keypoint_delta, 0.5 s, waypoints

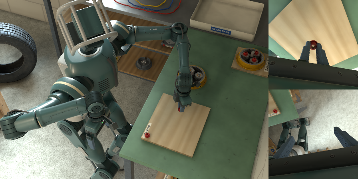R -155 1165 761, 0 100 0, -43 0 -90, 110. L 212 1403 1071, 0 100 0, 30 0 -95, 18. Base. Camera 1500, -1 76 65, 100 2 0

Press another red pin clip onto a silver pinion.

R500500500 L585501680496499512501499492 B500500500
